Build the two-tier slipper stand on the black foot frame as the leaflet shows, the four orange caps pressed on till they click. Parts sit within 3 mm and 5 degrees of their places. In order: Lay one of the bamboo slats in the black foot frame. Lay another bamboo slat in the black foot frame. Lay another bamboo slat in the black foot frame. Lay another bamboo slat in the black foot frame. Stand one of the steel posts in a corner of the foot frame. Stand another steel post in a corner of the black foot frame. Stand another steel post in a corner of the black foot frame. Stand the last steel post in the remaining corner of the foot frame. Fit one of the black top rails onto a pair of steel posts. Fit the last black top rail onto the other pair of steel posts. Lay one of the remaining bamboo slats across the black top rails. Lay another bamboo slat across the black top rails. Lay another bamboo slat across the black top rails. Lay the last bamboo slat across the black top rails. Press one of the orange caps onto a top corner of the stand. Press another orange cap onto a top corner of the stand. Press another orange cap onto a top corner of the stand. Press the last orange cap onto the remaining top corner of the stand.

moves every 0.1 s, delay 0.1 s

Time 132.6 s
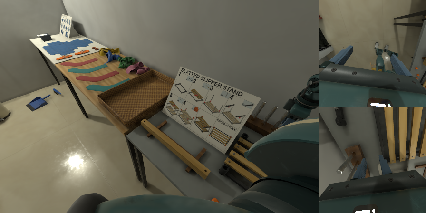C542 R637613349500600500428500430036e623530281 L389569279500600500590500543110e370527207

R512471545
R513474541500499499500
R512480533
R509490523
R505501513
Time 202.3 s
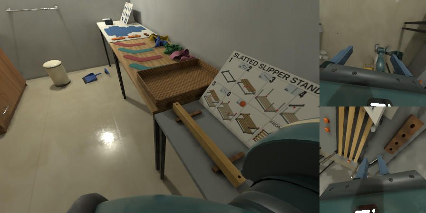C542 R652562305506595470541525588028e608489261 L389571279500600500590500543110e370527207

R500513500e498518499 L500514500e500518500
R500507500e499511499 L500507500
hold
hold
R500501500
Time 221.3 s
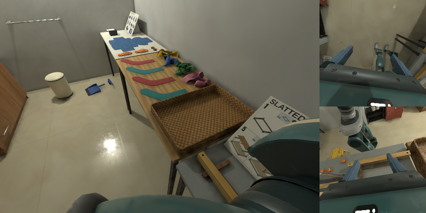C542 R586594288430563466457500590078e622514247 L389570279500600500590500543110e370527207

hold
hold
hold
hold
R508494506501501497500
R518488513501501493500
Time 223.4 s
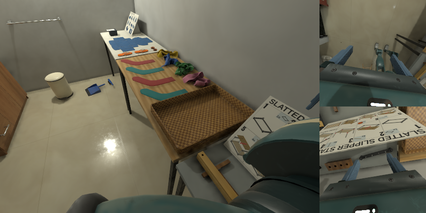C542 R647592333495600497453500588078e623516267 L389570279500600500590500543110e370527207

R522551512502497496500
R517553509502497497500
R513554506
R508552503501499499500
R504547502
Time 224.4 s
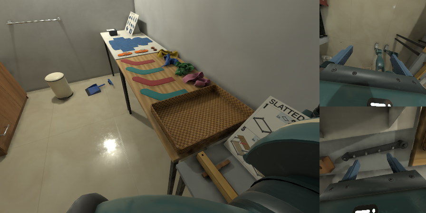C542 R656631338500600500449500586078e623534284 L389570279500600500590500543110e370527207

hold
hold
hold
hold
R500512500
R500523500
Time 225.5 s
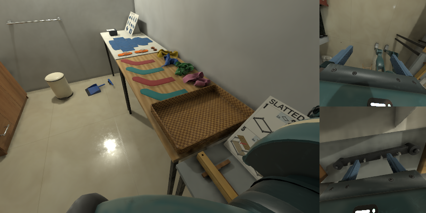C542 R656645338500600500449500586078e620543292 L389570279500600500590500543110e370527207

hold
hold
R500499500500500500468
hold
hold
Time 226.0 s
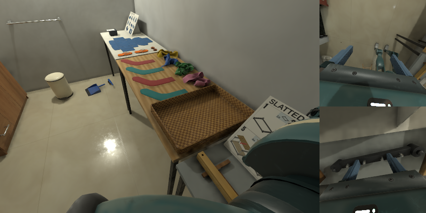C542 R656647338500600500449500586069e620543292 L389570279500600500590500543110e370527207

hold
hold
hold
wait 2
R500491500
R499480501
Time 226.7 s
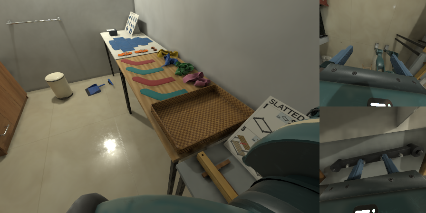C542 R656646338500600500449500586057e620543291 L389570279500600500590500543110e370527207

R496471503500499500500
R490467507500498501500
R486460513500497500500e506483483
R483454518500495500500e505486484
R483452523500494500500
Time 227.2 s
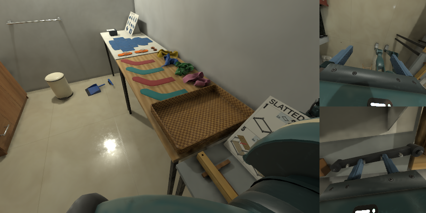C542 R652630341500600500446500584057e623534283 L389570279500600500590500543110e370527207

R484453525500493500500
R484454528500491501500
R485454530500489501500
R485455531500488500500
R485456531501487500500
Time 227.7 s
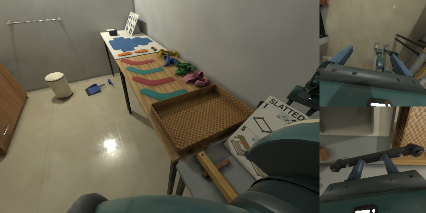C542 R643605355500600499433500575057e622533286 L389569279500600500590500543110e370527207

R482456529501485500500
R480456525500483500500
R476458519500481500500
R472462511500481500500
R467466501500481500500
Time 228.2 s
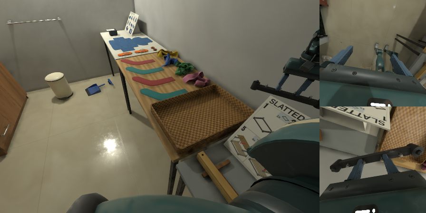C542 R631581368500600500413500549057e618539295 L389569279500600500590500543110e370527207

R463469493500481500500
R459472485500481500500
R455476479500482501500
R453481475500482501500
R453486473499482501500e506495487
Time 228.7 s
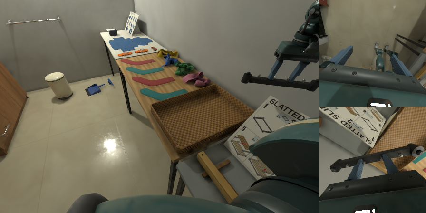C542 R610567360501600501402500518057e621535289 L389569279500600500590500543110e370527207

R455493475499483501500
R460499479499483501500
R471504486499486501500
R481506493499490501500
R491505498
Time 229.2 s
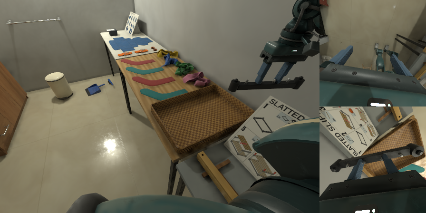C542 R594566352500600500400500492057e622534286 L389569279500600500590500543110e370527207

hold
hold
R500500500
B499500499
B495501491
B486503477
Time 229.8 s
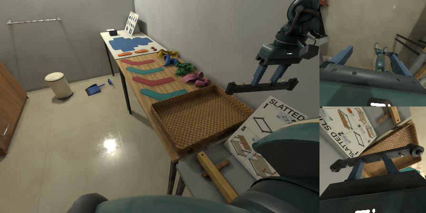C542 R592567351500600499400500490057e622534286 L389570279500600500590500543110e370527207

B476506459
B468509445
B463511434
B460512429
B460512429
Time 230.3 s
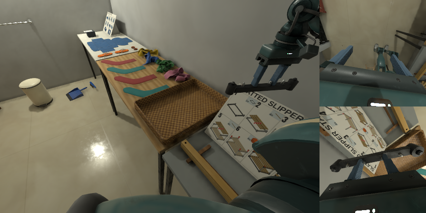C542 R592567351500600500400500490057e622534286 L389569279500600500590500543110e370527207

B462511434
B467509442
B475507456
B485504472
B494501487
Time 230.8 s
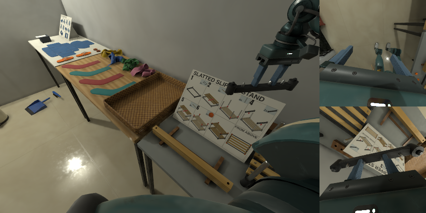C542 R592567352500600500400500490057e622534285 L389569279500600500590500543110e370527208

B495497488
B490492476
B481487458
B474483443
B469480433
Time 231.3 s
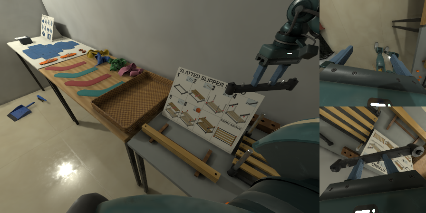C542 R592567351500600499400500490057e626534282 L389570279500600500590500543110e372527209

B467479428
B468479429
B471481435
B475484444
B481488458
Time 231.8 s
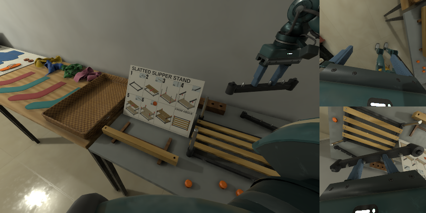C542 R592567351500600500400500490057e624534283 L389569279500600500590500543110e371527209

B489492475
hold
hold
hold
hold
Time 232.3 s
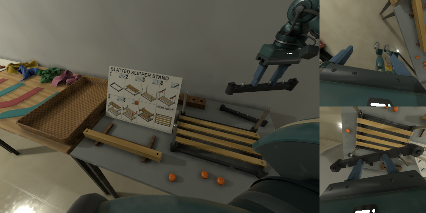C542 R592567351500600500401500490057e622534286 L389570279500600500590500543110e370527207

hold
hold
hold
hold
hold
R493502501500496500500
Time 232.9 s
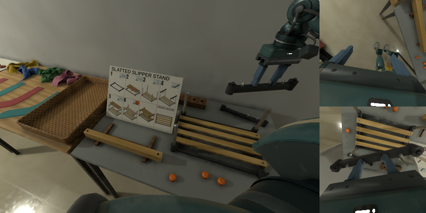C542 R592567351500600500400500490057e622534286 L389569279500600500590500543110e370527207

R484505503500491500500
R474508506500487500500
R468509507500484500500
R463511507500481500500
R461513507500480500500
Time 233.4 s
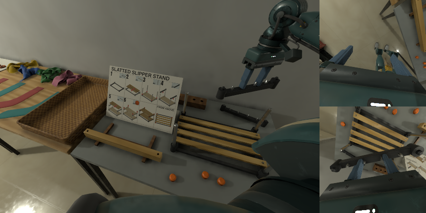C542 R577571355500600500407500463057e618539295 L389569279500600500590500543110e370527207

R460514508500481500500
R460513508500481501500
R460513507500481501500
R461512507501481500500
R462512507501481500500
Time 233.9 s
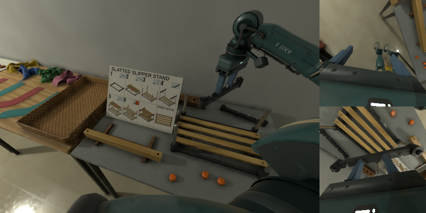C542 R558578358500600500423500437057e609547308 L389569279500600500590500543110e370527207

R462511508500481500500
R462511508500481501500e475510522
R463511508500481501500e478503519
R464511508500481500500e476502519
R465510508500482500500e476505517
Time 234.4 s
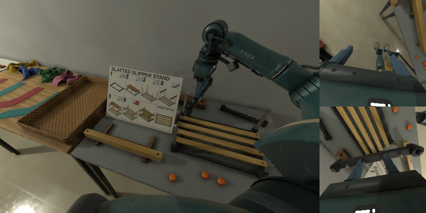C542 R539584363500600500449500414057e596551320 L389569279500600500590500543110e370527207

R468510506500484500500e477503515
R475510505501487501500e483499511
R485512503500492501500e491498506
R493512502500496500500e496502502
R498511501
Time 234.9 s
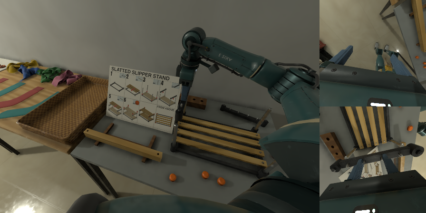C542 R527590365500600500467500406057e589552325 L389569279500600500590500543110e370527207

R499508500
R500504500
hold
hold
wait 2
R499508500
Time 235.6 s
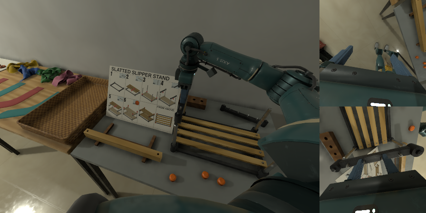C542 R527592365500600500467500406057e589553324 L389569279500600500590500543110e370527207

R499517501
R499520501500501500500
R499516501
R500513500
R500512500
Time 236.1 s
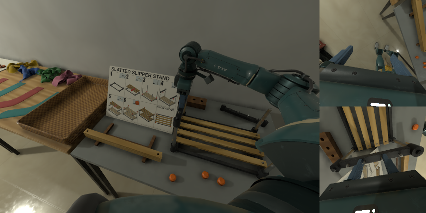C542 R527600366500600500466500406057e589556324 L389569279500600500590500543110e370527207

R500512500
R500511500
R500506500
R500500500
hold
hold
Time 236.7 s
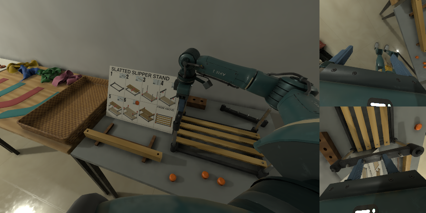C542 R527604366500600500466500406057e589557323 L389569279500600500590500543110e370527207

hold
R500500500500500500513
hold
hold
hold
R500495500
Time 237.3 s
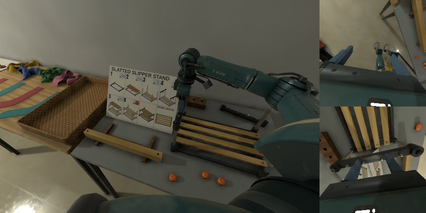C542 R527604366500600500466500406070e589557323 L389569279500600500590500543110e370527207

R500487500
R503483501500498500508
R508487502500496499500
R519493504501493499500
R532497508502488499500
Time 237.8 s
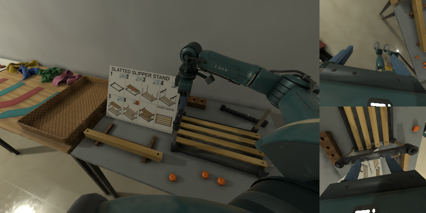C542 R529599366501600500470501405071e591555323 L389570279500600500590500543110e370527207

R542501511503485498500
R547504513503483497500
R549507514503482497500
R550509514502482497500
R550511515502482496500
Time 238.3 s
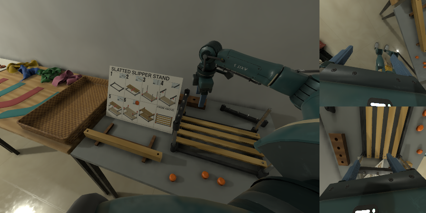C542 R555601373504600506501506400078e603551314 L389569279500600500590500543110e370527207

R549513516502482496500
R548514516503481496500
R548515516502481496500
R548516516502482496500
R547518516502482496500
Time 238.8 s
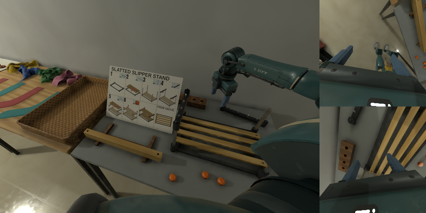C542 R578607380508599511531508405078e610549307 L389569279500600500590500543110e370527207

R547518515502482496500
R547518514501482495500
R547517514501482495500
R546518514501481495500
R546518514501481495500
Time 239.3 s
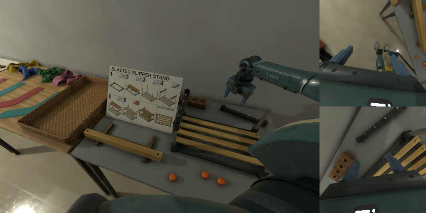C542 R602617388511598516560507420078e611550306 L389569279500600500590500543110e370527207

R546519513500482495500
R543518512500484495500
R537516509500486495500
R526514506501489496500
R514514503501494498500
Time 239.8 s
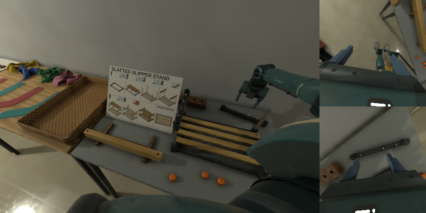C542 R624626393513597519580501440078e606555310 L389569279500600500590500543110e370527207

R505513502
R501510501
R500506501
hold
hold
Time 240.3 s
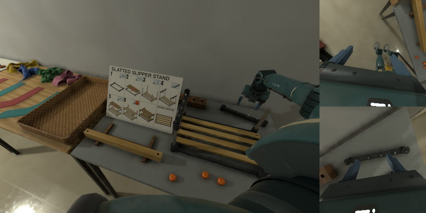C542 R626631394514597521582500443078e604557311 L389569279500600500590500543110e370527207

hold
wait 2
R501511498
R501522497
R501527498
R501525499
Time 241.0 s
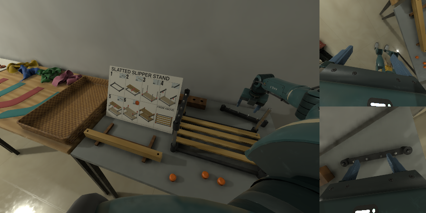C542 R627638393514597520582500443078e602561312 L389569279500600500590500543110e370527207

R500522499
R500519499
R500512500
hold
hold
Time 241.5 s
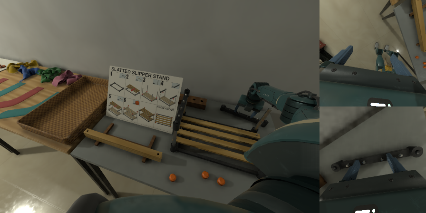C542 R627646392514597520582500443078e598565314 L389569279500600500590500543110e370527207

R500499500500501500468
hold
R500500501
hold
hold
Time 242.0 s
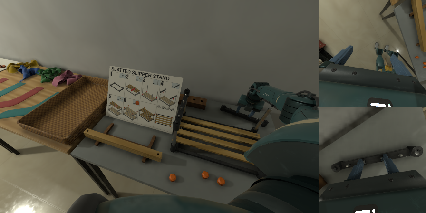C542 R627646393514597520582500442057e597565315 L389569279500600500590500543110e370527207

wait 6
R499500501
hold
hold
hold
R501491499
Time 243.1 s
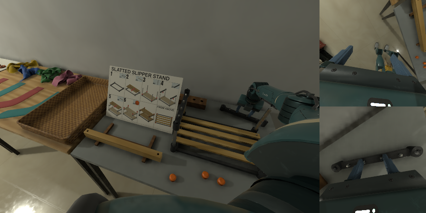C542 R626646393514597520582500442057e597566315 L389569279500600500590500543110e370527207

R501482499
R503476496499503500500
R505475493499506500500
R510470488498511501500
R514465484497515501500
